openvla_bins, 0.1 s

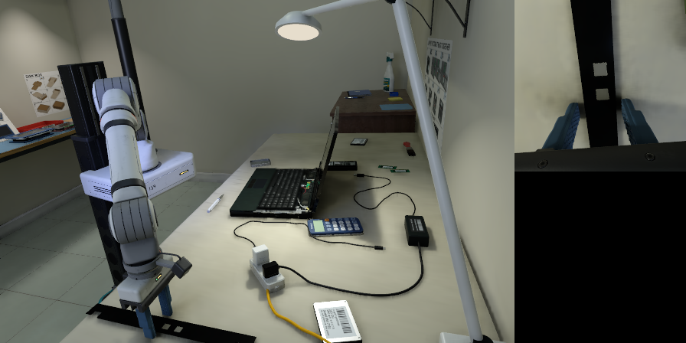R -195 293 671, 9 93 35, -32 36 -88, 48. Base. Camera 505, -9 -93 -35

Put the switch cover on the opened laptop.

128 128 128 128 128 128 105 128 128 128
